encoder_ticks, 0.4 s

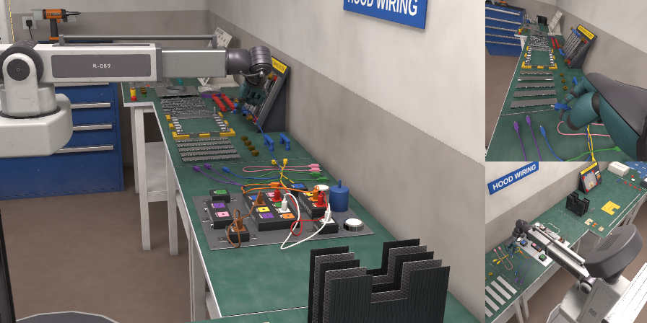R joints -1 89 156 44 -90 -54, 649 154 212, -38 20 -90, 46 89 1, 0, tips 15 39 121, 19 61 122, 7 33 70, -8 29 64, -17 31 57. Torso joints 698. Base. Camera 371 -1678 678, 15 93 -33, 99 -15 0
2040,3059,156,2550,1024,1439,0,15,39,121,19,61,122,7,33,70,-8,29,64,-17,31,57,698,0,0,2048

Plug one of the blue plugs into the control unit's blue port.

2078,3149,108,2461,1062,1339,0,20,62,108,21,35,112,7,33,70,-9,29,63,-17,31,58,698,0,0,2048
